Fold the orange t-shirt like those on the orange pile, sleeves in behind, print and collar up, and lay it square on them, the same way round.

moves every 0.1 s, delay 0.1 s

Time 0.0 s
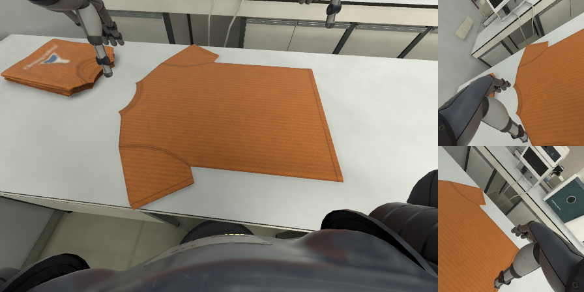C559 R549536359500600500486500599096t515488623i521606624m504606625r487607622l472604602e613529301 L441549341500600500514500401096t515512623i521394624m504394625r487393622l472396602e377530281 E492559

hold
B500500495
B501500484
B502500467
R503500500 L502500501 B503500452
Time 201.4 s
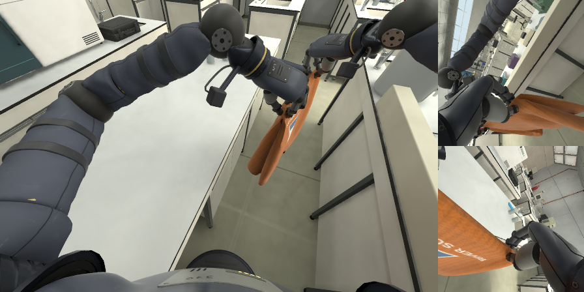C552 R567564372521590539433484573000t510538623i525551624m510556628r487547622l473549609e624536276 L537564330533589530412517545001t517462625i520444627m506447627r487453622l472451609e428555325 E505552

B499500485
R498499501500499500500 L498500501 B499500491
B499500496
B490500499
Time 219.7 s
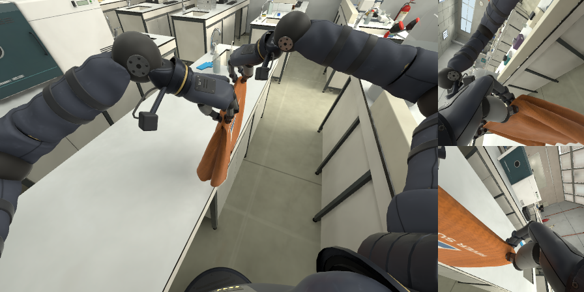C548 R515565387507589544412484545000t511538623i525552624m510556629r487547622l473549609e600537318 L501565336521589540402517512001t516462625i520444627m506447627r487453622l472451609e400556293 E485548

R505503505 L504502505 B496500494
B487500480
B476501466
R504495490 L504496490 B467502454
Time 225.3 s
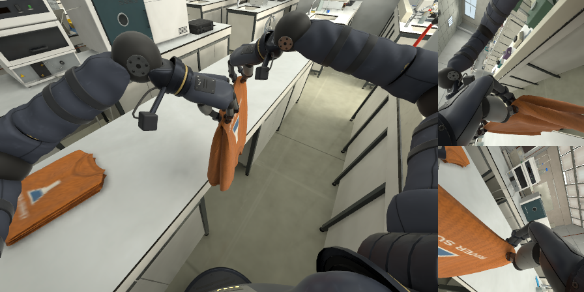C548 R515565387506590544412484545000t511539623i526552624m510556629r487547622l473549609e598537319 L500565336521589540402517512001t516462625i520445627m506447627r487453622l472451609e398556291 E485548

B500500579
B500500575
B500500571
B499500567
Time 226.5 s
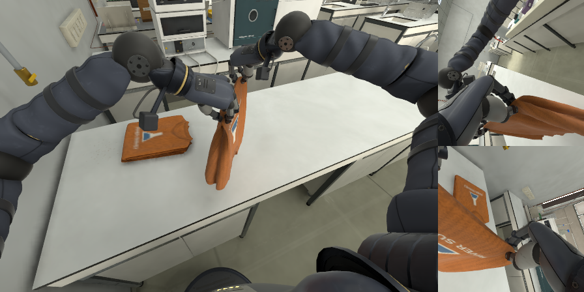C548 R515565387506590544412484544000t512539623i526552624m510556629r487547622l473549609e602538316 L501566336521589540402517512001t515462625i520445626m506447627r487453622l472451609e401556294 E485548

R502499500500501500500
hold
L501500499
hold
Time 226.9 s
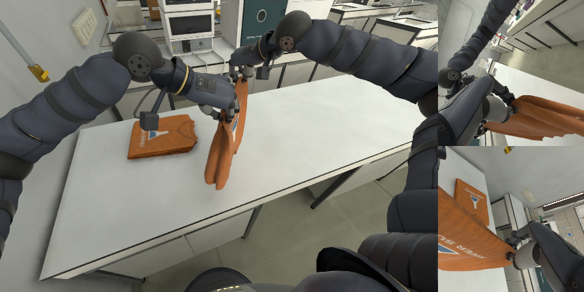C548 R515565387507590544412484545000t512539623i526552624m510556629r487547622l473549609e602537316 L501565336521589540402517512001t515462625i520445626m506447627r487453622l472451609e401556294 E485548

hold
hold
hold
hold
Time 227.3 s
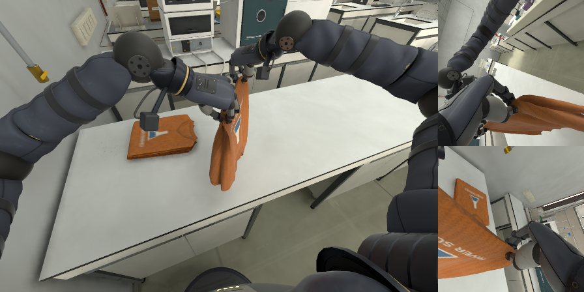C548 R515565387507590544412484545000t512539623i526552624m510556629r487547622l473549609e601537316 L501565336521589540402517512001t515462625i520445626m506447627r487453622l472451609e401556294 E485548

hold
hold
hold
hold
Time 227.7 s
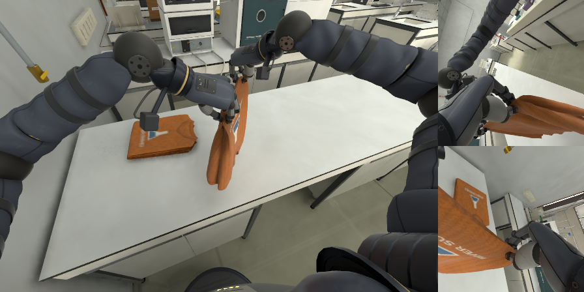C548 R515565387507590544412484545000t512539623i526552624m510556629r487547622l473549609e601538316 L501565336521589540402517512001t515462625i520445626m506447627r487453622l472451609e401556294 E485548

hold
hold
hold
hold
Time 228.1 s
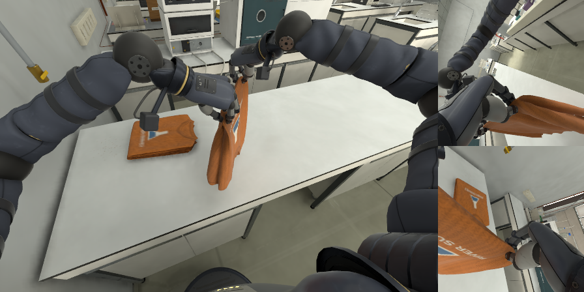C548 R515565387507590544412484545000t512539623i526552624m510556629r487547622l473549609e602538316 L501565336521589540402517512001t515462625i520445626m506447627r487453622l472451609e401556294 E485548

hold
hold
hold
hold
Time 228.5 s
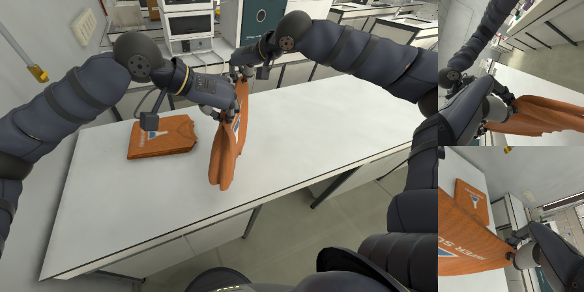C548 R515565387507590544412484545000t512539623i526552624m510556629r487547622l473549609e601538316 L501565336521589540402517512001t515462625i520445626m506447627r487453622l472451609e401556294 E485548

hold
hold
hold
hold
hold
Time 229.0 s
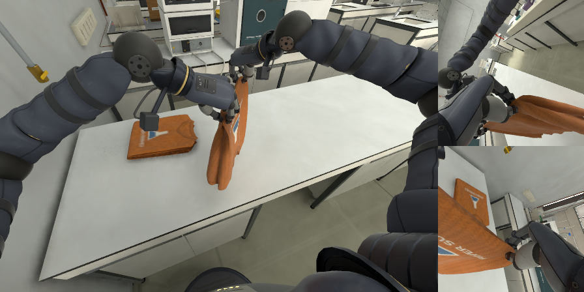C548 R515565387507590544412484545000t512539623i526552624m510556629r487547622l473549609e601538316 L501565336521589540402517512001t515462625i520445626m506447627r487453622l472451609e401556294 E485548

hold
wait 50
R503501503 L503501503
R506502507 L507502507500499499500
R509503510501500501500 L510503510500498498500
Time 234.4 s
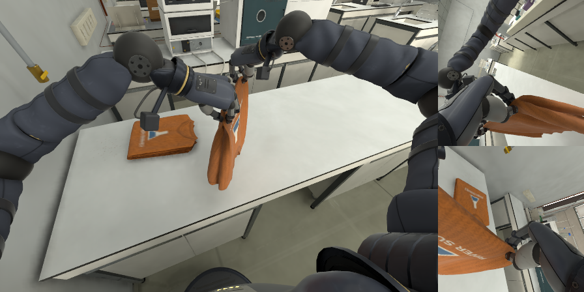C548 R516565387507590544412484545000t512539623i526552624m510556629r487547622l473549609e602538316 L501566337521589540402517512001t515462625i520445626m506447627r487453622l472451609e401556294 E485548

R510503512 L511503511501498498500
R510503513501499501500 L512503511501498499500
R510503513501499501500 L512503512501498499500
R511503513502499501500 L513503513501497498500
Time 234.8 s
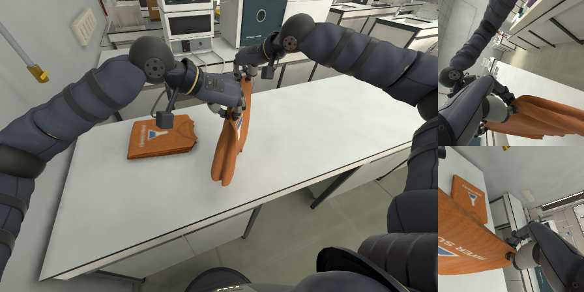C548 R519567392505589545412483544000t512539623i526552624m510556629r487547622l473549609e602539315 L506567341522589541402519510001t515462625i520445626m506447627r487453622l472451609e405557296 E485548

R512504514502500501500 L514504514501497498500
R513505515501500502500 L515504514501497498500
R514505517501499502500 L515504516501497498500
R514505517502499501500 L516504516500497498500
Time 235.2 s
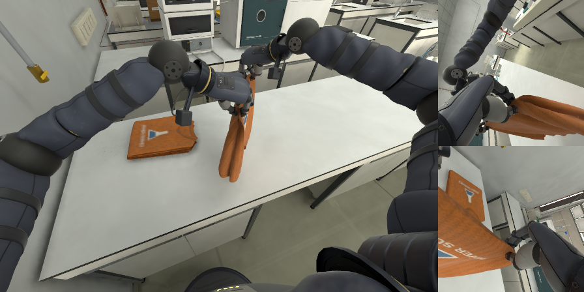C548 R525568399503588547412480543000t512539623i526552624m510556629r487547622l473549609e604542315 L512569348522588543403522506001t515462625i520445626m506446627r487453622l472451609e411558299 E485548

R514505517502499501500 L516504516500497497500
R514504517 L516505517501497497500
R514505518501500502500 L516505517502497498500
R514504518502500502500 L517505517501497498500
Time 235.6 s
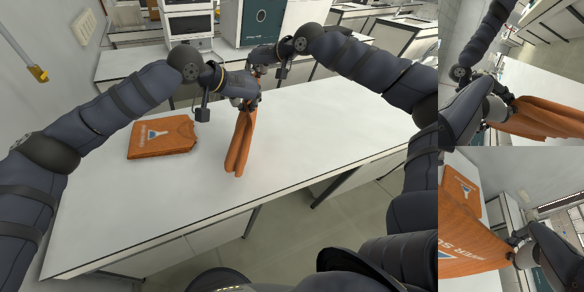C548 R531571406501587549412478542000t512539623i526552624m510557629r487547622l473549609e603544315 L519571355524587544403525502001t514462624i520445626m506446627r487453622l472451609e418560301 E485548

R515505518502499501500e497503503 L517504517501497497500
R514504518502499501500e496502503 L517505517501497497500e517497504
R514505518502499502500 L517505517501497498500e517493504
R514505517 L517504517501497498500e516490503
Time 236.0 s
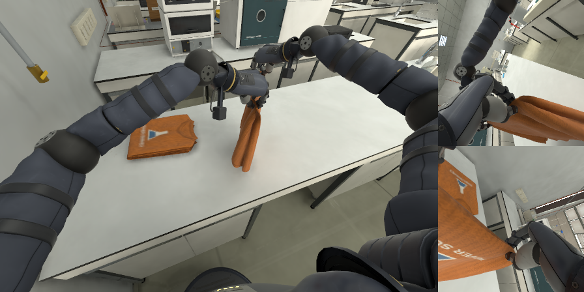C548 R537573414499586551412475541000t512539623i526552624m510557629r487547622l473549609e602546316 L527573363525586546404529498001t514462624i520445626m506446627r487453622l472451609e426560303 E485548

R514505517502500501500 L517504516501497497500e516490503
R513504517502500501500 L516504516501496497500e516488503
R513504516502499501500 L515503516501496498500e517489502
R513504516 L514503515501497498500e518489502
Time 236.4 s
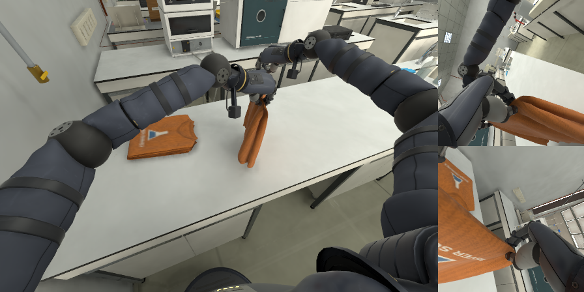C548 R543575422497585553412472539000t512539623i526552624m510557629r487547622l473549609e600549318 L534576370525584547405532493001t514462624i520445626m506446627r487453622l472451609e434556305 E485548

R512504515501500501500 L514503514501498498500e518491501
R511504514501500502500 L513504513501498498500e518491501
R511504513502500501500 L512503512501497498500e518493501
R510503512502499501500 L511502512501497498500e517495500
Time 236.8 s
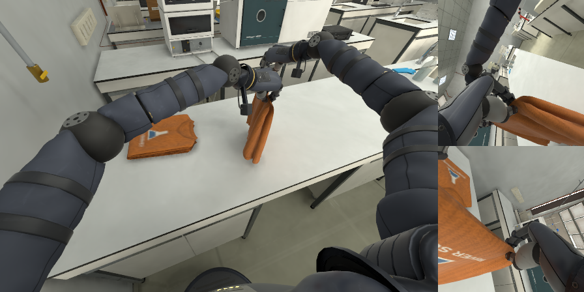C548 R548577429495584554413470538000t512539623i526552624m510557629r487547622l473549609e596551321 L540577377526583549407535490001t514462624i520445626m506446627r487453622l472451609e442552305 E485548

R509503511 L511502511501498498500e518500499
R507501510 L510502510m499516492e518502498
R506502508501500500500 L508502508501499499500
R504500505 L504500504
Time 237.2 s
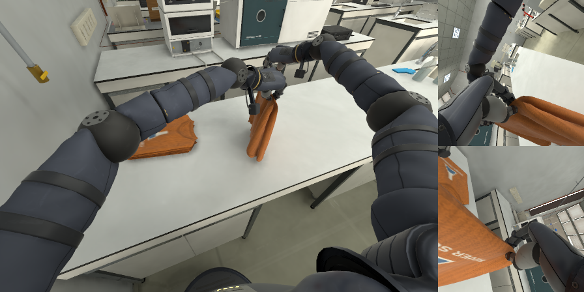C548 R552579434493583555413468537000t512540623i526552624m510557629r487547622l473549609e591553324 L545579382526582550408537488001t514462624i520445626m507446627r487453622l472451609e450551305 E485548

R501500501 L501500500
L499499499500499500500
hold
hold
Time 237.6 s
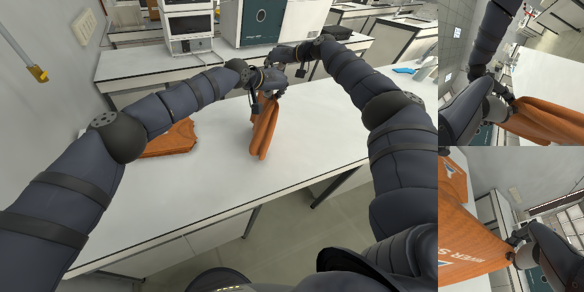C548 R553579436493583556413468537000t512540623i526552624m510557629r487547622l473549609e589553325 L546579383526582551408537487001t515462625i521446626m509446628r487453622l472451609e452552304 E485548

hold
hold
hold
B501500502
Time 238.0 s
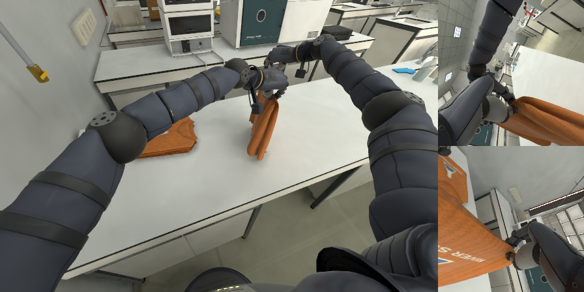C548 R553579436493583556413468537000t512540623i526552624m510557629r487547622l473549609e590553324 L546579383526582551408537487001t515462625i521446626m509446628r487453622l472451609e452552304 E485548

B504500512
B510500529
R496500502 L496500502 B516501545
R493502504 B520501558
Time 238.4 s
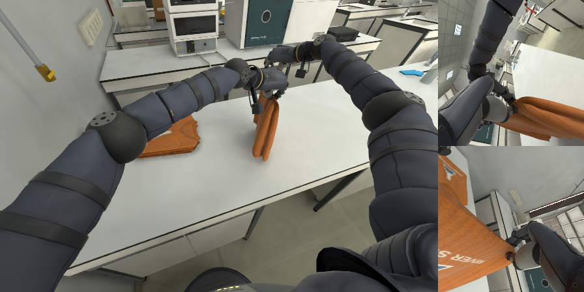C548 R553578436493582556413467537000t512540623i526552624m510557629r487547622l473549609e588553326 L546578384526582551408537487001t515462625i521446626m509446628r487453622l472451609e451552306 E485548

R492502504 B522501565
R495500501 L496500501 B523501567
R499497498500500500500 B523501564
B520501555
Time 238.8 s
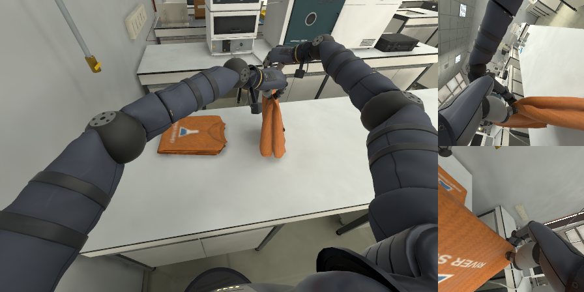C548 R553579435493583556413468537000t512540623i526552624m510557629r487547622l473549609e586553327 L546579383526582551408537487001t514462624i521446626m509446628r487453622l472451609e450552304 E485548

R502498497 B515501543
L502499497 B509500527
R504499497
R506498496 L505498496
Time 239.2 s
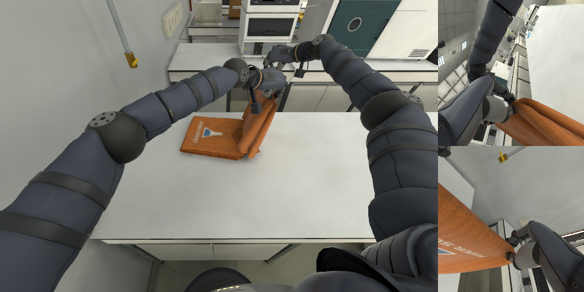C548 R553579436493583555413468537000t513540623i526553625m510557629r487547622l473549609e590553324 L546579383526582551408538487001t514462624i521446626m509446628r487453622l472451609e453552304 E485548

hold
hold
hold
hold
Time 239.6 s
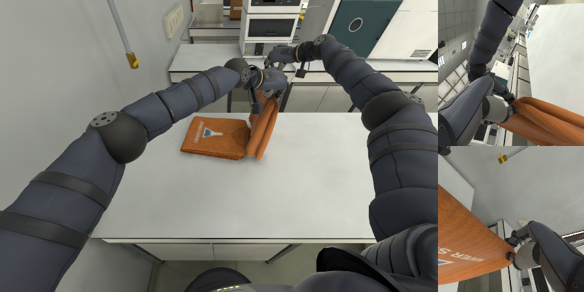C548 R554579436493583556413468537000t513540623i526553625m510557629r487547622l473549609e589553325 L546579384526582551408537487001t514462624i521446626m509446628r487453622l472451609e452552305 E485548

hold
hold
hold
hold
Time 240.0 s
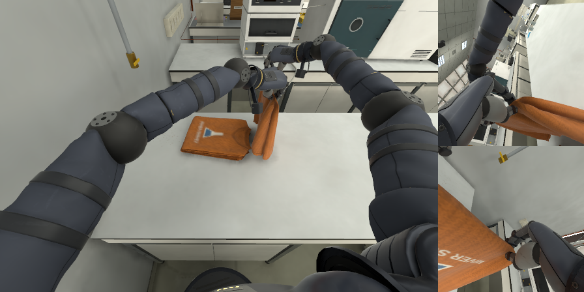C548 R554579436493583556413468537000t513540623i526553625m510557629r487547622l473549609e590553324 L546579383526582551408537487001t514462624i521446626m509446628r487453622l472451609e453552304 E485548

hold
hold
hold
hold
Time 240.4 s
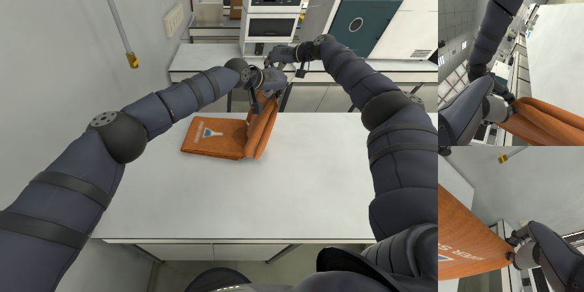C548 R554579436493583556413468537000t513540623i526553625m510557629r487547622l473549609e589553325 L546579384526582551408537487001t514462624i521446626m509446628r487453622l472451609e452552305 E485548

hold
hold
hold
hold
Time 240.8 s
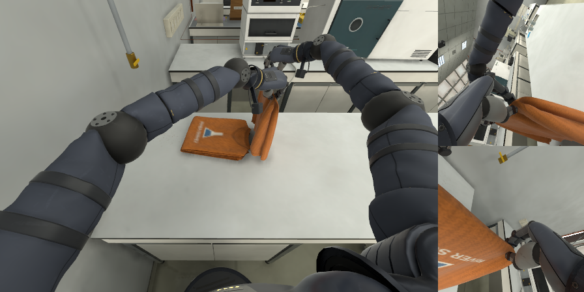C548 R554579436493583556413468537000t513540623i526553625m510557629r487547622l473549609e589553325 L546579384526582551408537487001t514462624i521446626m509446628r487453622l472451609e452552305 E485548

hold
hold
hold
hold
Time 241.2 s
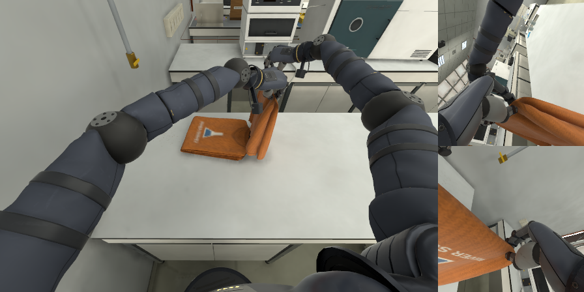C548 R554579436493583556413468537000t513540623i526553625m510557629r487547622l473549609e589553325 L546579384526582551408537487001t514462624i521446626m509446628r487453622l472451609e453552304 E485548

hold
hold
hold
hold
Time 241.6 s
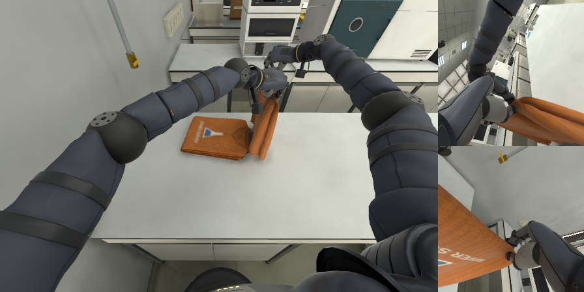C548 R554579436493583556413468537000t513540623i526553625m510557629r487547622l473549609e589553325 L546579384526582551408537487001t514462624i521446626m509446628r487453622l472451609e453552304 E485548

hold
hold
hold
hold
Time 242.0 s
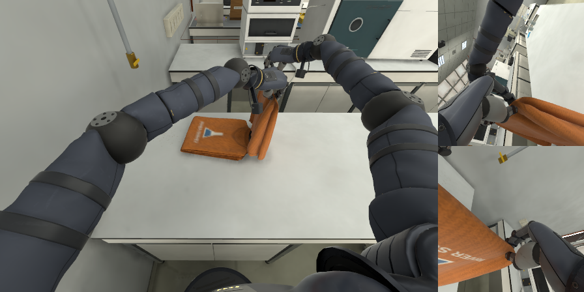C548 R554579436493583556413468537000t513540623i526553625m510557629r487547622l473549609e589553325 L546579384526582551408537487001t514462624i521446626m509446628r487453622l472451609e452552305 E485548

hold
hold
hold
hold
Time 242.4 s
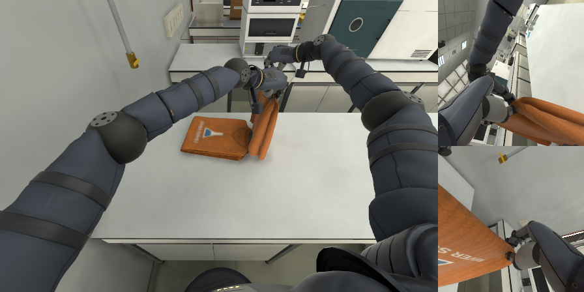C548 R554579436493583556413468537000t513540623i526553625m510557629r487547622l473549609e589553325 L546579384526582551408537487001t514462624i521446626m509446628r487453622l472451609e453552304 E485548

hold
hold
hold
hold
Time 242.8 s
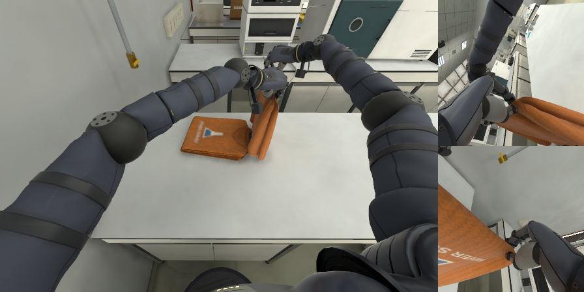C548 R554579436493583556413468537000t513540623i526553625m510557629r487547622l473549609e589553325 L546579384526582551408537487001t514462624i521446626m509446628r487453622l472451609e453552305 E485548

hold
R495500500 L496500500
R491501500 L492501500
R488502501 L488502501500500501500
R488502501 L487503501
R487502501501501501500 L487503501
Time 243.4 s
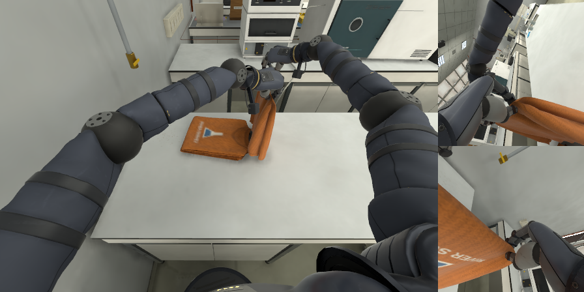C548 R550580436493583556413468537000t513540623i526553625m510557629r487547622l473549609e588554325 L543579384525582551408537487001t514462624i521446626m509446628r487453622l472451609e450552305 E485548

R486503501 L487503501500500501500
R486503502 L486503501
R485503502 L485504501500499501500
R484504502501501501500 L484504501
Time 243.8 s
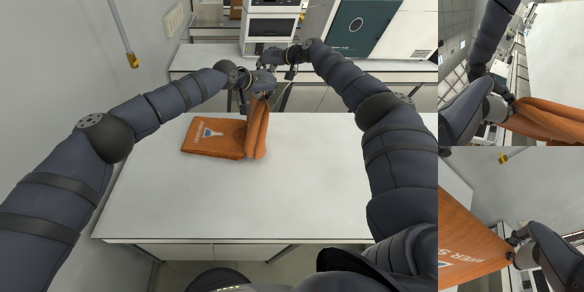C548 R545581437493582556413467537000t513540623i526553625m510557629r487547622l473549609e586555326 L538581385524582551408536487001t514462624i521446626m509446628r487453622l472451609e445553305 E485548

R482505502 L483504502500500501500
R483506501 L483506501500500502500
R483507501 L483507501
R483507502501501500500 L483507502
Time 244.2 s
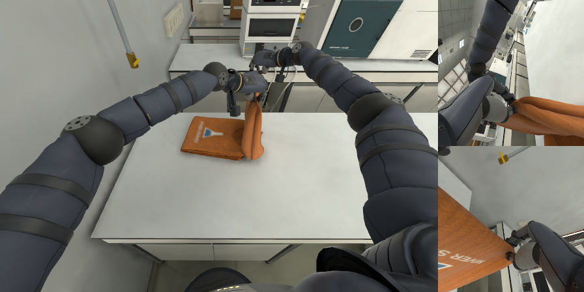C548 R538583438492582557414466538000t513540623i526553625m510557629r487547622l473549609e584556327 L531583385523583551407534486001t514462624i521446626m509446628r487453622l472451609e439554305 E485548

R481507502501501501500 L482508502499500502500e488499499
R481508502501501501500 L481508502499499502500e489499500
R482509502 L482508502500499502500e489504499
R482510502501501500500 L482510501e488506499
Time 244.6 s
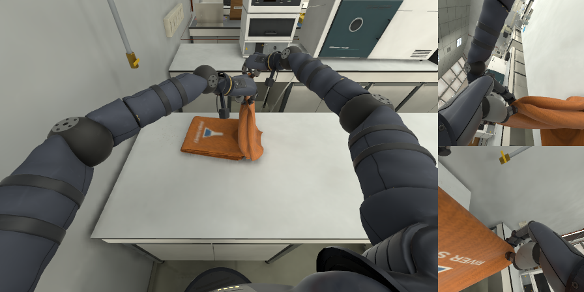C548 R530587439492581558415464539000t513540623i526552625m510557629r487547622l473549609e580558329 L523587387521583551406532485001t514462624i521446626m509446628r487453622l472451609e434556305 E485548

R482511502 L482510502500500502500
R482510502501501501500 L482510502
R483510502 L483510502500500501500
R483510501 L483511502500499502500
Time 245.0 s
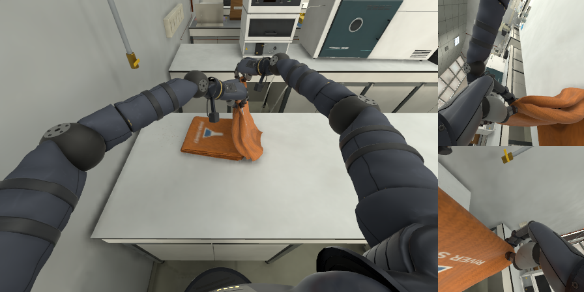C548 R522592440493580559416463539000t512540623i526552625m510557629r487547622l473549609e575560330 L515591388519584551406530485001t514462624i521446626m509446628r487453622l472451609e429558304 E485548

R483510502501501500500 L483510502
R483511502 L483510501
R484511502501501501500e488502503 L484511501499500501500
R484510501 L485511502499500502500
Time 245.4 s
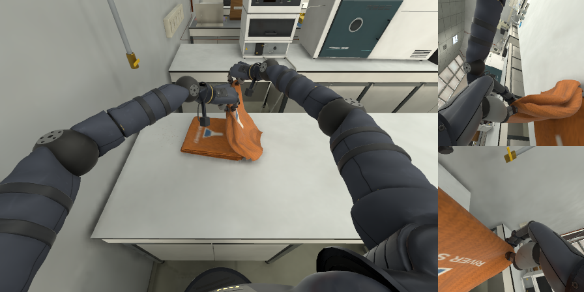C548 R515596441493580560416463540000t512540623i526552625m510557629r487547622l473549609e570562331 L508596389517584551405528484001t514462624i521446626m509446628r487453622l472451609e424561303 E485548

R485510502 L485511502500499502500
R486511501 L486510501
R486511501501501501500 L486511501500500501500
R487510501 L486510501500500502500e494502498
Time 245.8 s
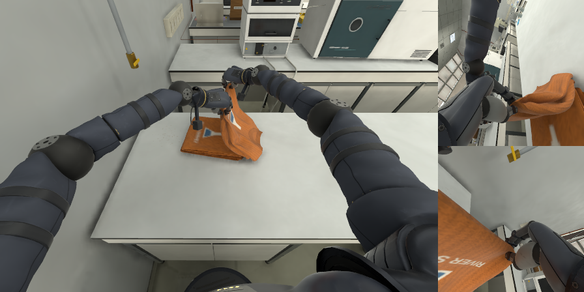C548 R508601442493580560417462540000t512540623i526552625m510557629r487547622l473549609e564563332 L501601389514585551405526483001t514462624i521446626m509446628r487453622l472451609e421564301 E485548

R487510501 L488510501e495501499
R489509502501501500500 L489509501
R489510501 L489510501500500501500
R490509501m495480490 L490509501500499501500
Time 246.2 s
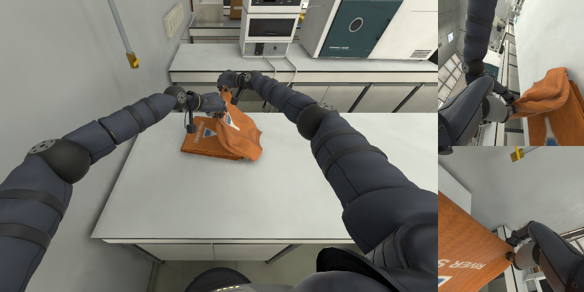C548 R503605442493579561418461541000t512540623i526552624m510557629r487547622l473549609e558566333 L496605390513585551405525483001t514462624i521446626m509446628r487453622l472451609e419566301 E485548

R490508501 L491508501500499501500
R491507501501500501500 L492507501
R493506501 L493506500499500501500
Rt509533483 L496504500
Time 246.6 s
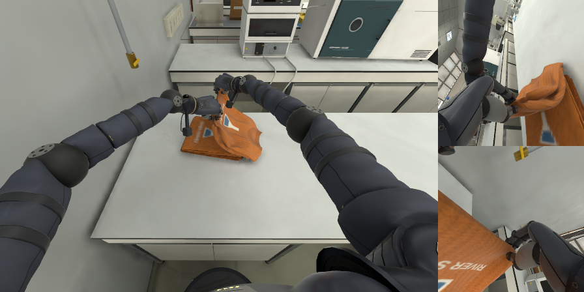C548 R499609443493578562418460541000t510540623i526552624m505557629r487547622l473549609e552569332 L492609391512585551404524483001t514462624i521446626m509446628r487453622l472451609e418568300 E485548

R499501500i494484493
hold
hold
Rt509534483i492487493m500479489 L500499499
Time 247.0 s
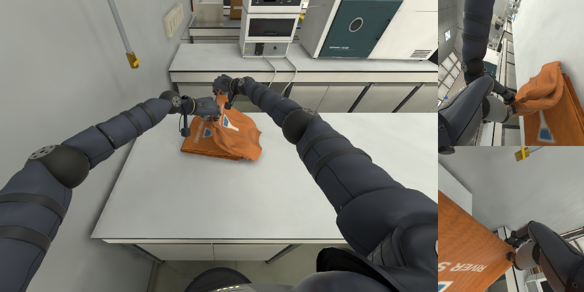C548 R498610443492578562418460541000t510540623i528551624m505557629r487547622l473549609e550570332 L491610391511586550404523482001t514462624i521446626m509446628r487453622l472451609e418568300 E485548

hold
Ri492486493
hold
hold
Ri495483492
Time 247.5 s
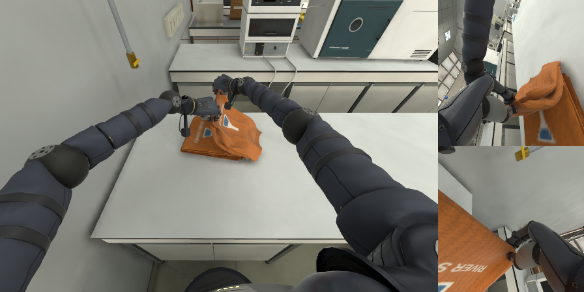C548 R498610443493578562418460541000t510540623i525553625m505557629r487547622l473549609e551570332 L491610391511586550404523482001t514462624i521446626m509446628r487453622l472451609e418568300 E485548

hold
hold
hold
hold
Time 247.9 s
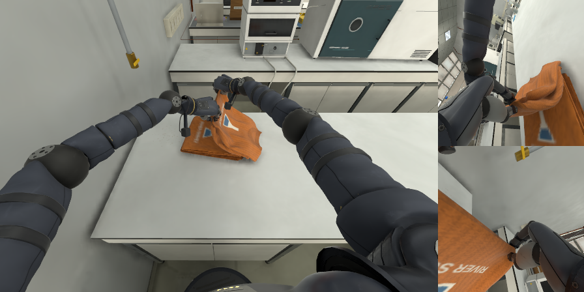C548 R498610443492578562418460541000t507540623i517553625m505556629r487547622l473549609e551569332 L491610391511586550404523482001t514462624i521446626m509446628r487453622l472451609e418568300 E485548

hold
R501499499
R504499499500501500500 L503500499 B500500502
R505499500 L504500500501501500500 B500500505
R507500500500501500500 L505499500 B500500509
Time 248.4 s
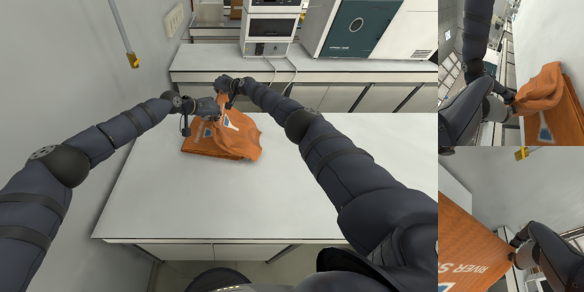C548 R499610443493578562419460542000t507540623i517553625m505556629r487547622l473549609e552569332 L492610391511586550404523483001t514462624i521446626m509446628r487453622l472451609e418568300 E485548

R508500500 L506499500500501500500 B500500513
R511500500500502499500 L508499500500501500500 B500500516
R515500500 L511500500500502500500 B500500519
R521499499500503500500 L515500499500503500500 B500500520
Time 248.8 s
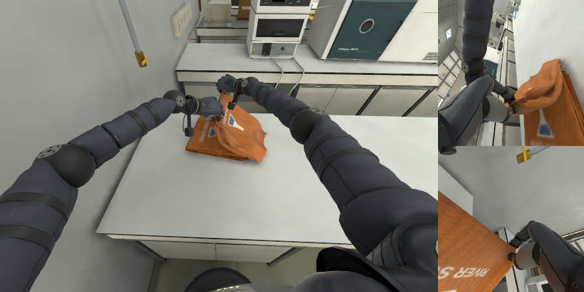C548 R503610443495578562419460543000t507540623i517553625m505557629r487547622l473549609e556569332 L495610391512585551404523485001t514462624i521446626m509446628r487453622l472451609e421569301 E485548

R525500498500504501500 L519500499500503500500 B500500521
R529500499500504500500 L522499499500504500500 B500500521
R529500498500503500500e524492497 L523499499500504500500 B500500521
R529499498500503500500e524492496 L522500499500504500500 B500500520
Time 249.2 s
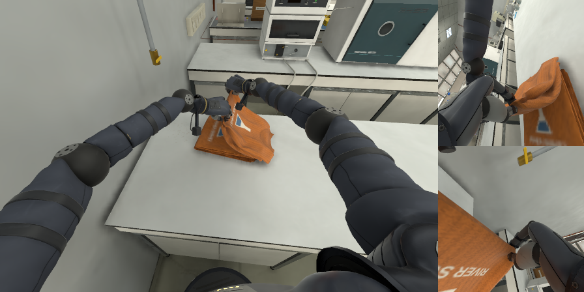C548 R514610443498578562422460547000t507540623i517553625m505557629r487547622l473549609e566568331 L504610391515585550403523490001t514462624i521446626m509446628r487453622l472451609e428569302 E485548

R528499497500504500500e523494495 L521500499500503500500 B500500518
R527499497500504500500e521494495 L520499498500503500500 B500500515
R525499497500503500500 L519499498500503500500 B500500511
R522500497500503500500 L517500498500503500500 B500500508
